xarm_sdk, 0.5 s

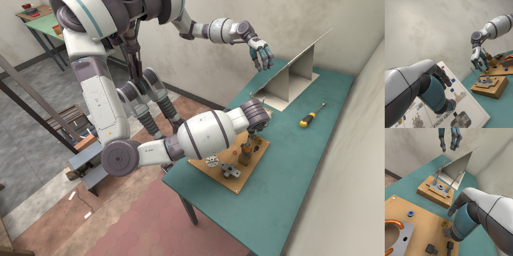R 641 55 855, -1 -1 -100, 8 100 -1, 19, tips 21 31 153, 23 85 155, 9 54 93. L 498 394 958, 53 -31 -79, -67 41 -61, 40, tips 21 -28 153, 30 -89 155, 6 -89 154. Base. Camera 802 -479 1524, -48 45 -76, 78 62 -12
right.set_servo_cartesian([641.0, 55.0, 855.1, -179.7, -0.4, 175.3])
right.set_gripper_position(133)
right.move_thumb(21.2, 30.8, 153.0)
right.move_index(22.9, 85.3, 154.6)
right.move_middle(8.6, 54.5, 92.6)
left.set_servo_cartesian([498.2, 393.8, 958.2, -142.1, 0.5, -121.1])
left.set_gripper_position(289)
left.move_thumb(21.5, -27.8, 153.2)
left.move_index(29.6, -88.5, 154.7)
left.move_middle(6.0, -88.8, 154.3)
base.move(0.0, 0.0, 0.0)

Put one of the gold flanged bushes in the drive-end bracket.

right.set_servo_cartesian([641.2, 54.0, 835.3, -179.8, -0.4, 175.3])
right.set_gripper_position(132)
right.move_thumb(21.4, 31.2, 153.1)
right.move_index(22.8, 85.1, 154.8)
right.move_middle(8.6, 54.5, 92.7)
left.set_servo_cartesian([498.2, 393.6, 958.2, -142.1, 0.5, -121.1])
left.set_gripper_position(292)
left.move_thumb(21.6, -27.4, 153.3)
left.move_index(29.6, -88.4, 154.3)
left.move_middle(5.5, -88.7, 154.4)
